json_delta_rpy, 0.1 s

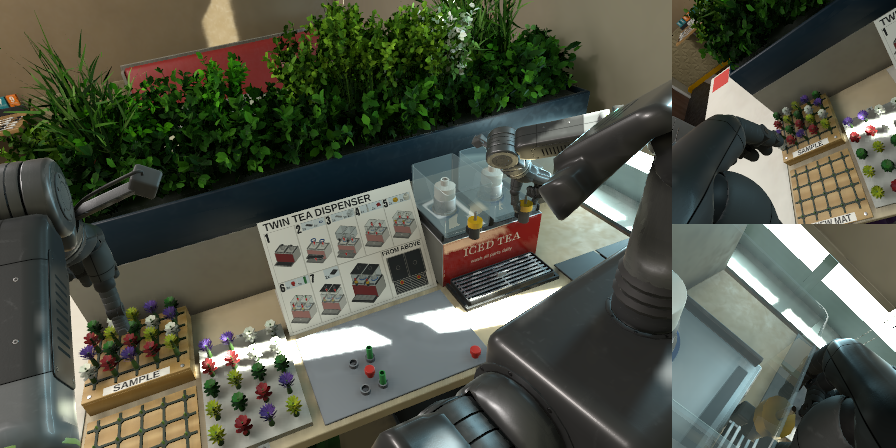R 473 -439 1016, 0 -1 -100, -11 -99 1, 23, tips 16 21 124, 15 73 125, 7 45 69, -10 41 62, -22 41 56. L 378 463 1313, 0 0 -100, -100 0 0, 96, tips 15 12 123, 21 -106 124, 4 -106 125, -13 -107 122, -28 -104 102. Base. Camera -143 393 1670, 74 -36 -56, -51 -85 -13

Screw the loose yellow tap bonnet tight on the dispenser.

{"right": {"grip": 0.18, "thumb": {"thumb_x": -6.4, "thumb_y": 3.6, "thumb_z": 0.0}, "index": {"index_x": 6.2, "index_y": -3.6, "index_z": 0.0}}}
